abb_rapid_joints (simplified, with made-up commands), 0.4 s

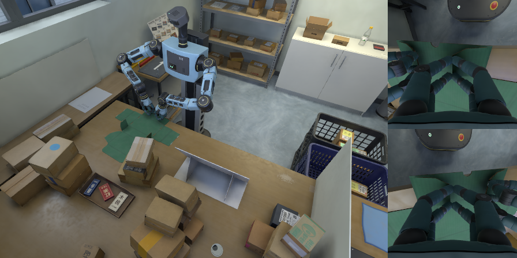R joints 57 52 -88 120 66 -64 -22, 354 -105 36, -1 27 -96, -1 96 27, 0, tips 19 -4 131, 19 8 131, -19 6 130, -19 -7 131. L joints 61 29 -93 110 62 -67 -6, 352 -11 37, 0 -28 -96, -2 96 -28, 0, tips 18 5 131, 19 -7 131, -19 -7 131, -19 5 131. Torso joints 687. Base. Camera 1253 863 1186, -59 -37 -72, -55 83 3
T_ROB_R: MoveAbsJ [56.7,52.1,-88.4,119.6,65.9,-64.4,-22.5], v10, fine, tool0;
T_ROB_R: g_MoveTo 0.0;
T_ROB_R: Set_thumb [18.8,-4.5,131.0];
T_ROB_R: Set_index [18.6,8.4,131.1];
T_ROB_R: Set_middle [-18.6,5.5,129.8];
T_ROB_R: Set_ring [-18.6,-7.3,131.2];
T_ROB_L: MoveAbsJ [61.2,29.3,-93.5,110.0,62.2,-66.7,-5.9], v10, fine, tool0;
T_ROB_L: g_MoveTo 0.0;
T_ROB_L: Set_thumb [18.2,5.4,131.3];
T_ROB_L: Set_index [18.6,-6.8,130.7];
T_ROB_L: Set_middle [-18.6,-7.4,131.2];
T_ROB_L: Set_ring [-18.6,5.3,130.5];
Set_torso [687.2];
Set_base [0.0,0.0,0.0];

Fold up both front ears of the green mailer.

T_ROB_R: MoveAbsJ [61.4,57.4,-83.8,124.4,73.8,-69.4,-24.8], v150, fine, tool0;
T_ROB_R: Set_thumb [18.7,-2.2,129.4];
T_ROB_R: Set_index [18.6,3.8,129.4];
T_ROB_R: Set_middle [-18.6,2.5,129.0];
T_ROB_R: Set_ring [-18.6,-2.7,128.9];
T_ROB_L: MoveAbsJ [66.8,34.3,-89.9,116.3,69.0,-70.7,-6.7], v150, fine, tool0;
T_ROB_L: Set_thumb [18.2,1.0,129.4];
T_ROB_L: Set_index [18.6,-1.2,129.2];
T_ROB_L: Set_middle [-18.6,-2.2,128.9];
T_ROB_L: Set_ring [-18.6,2.1,128.8];
Set_base [0.0,0.2,0.0];
